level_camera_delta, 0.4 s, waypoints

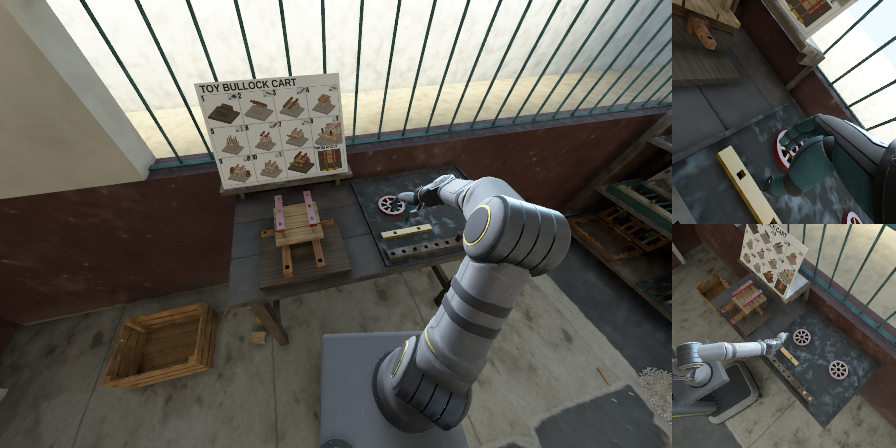R 225 570 531, -1 100 0, -45 -1 89, 49, tips 12 9 104, 17 70 105, 4 70 105. Base. Camera 1448, 0 76 65, 100 0 0

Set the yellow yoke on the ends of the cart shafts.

R543563503499525500501t500500500i500500500m500500500 B500500500
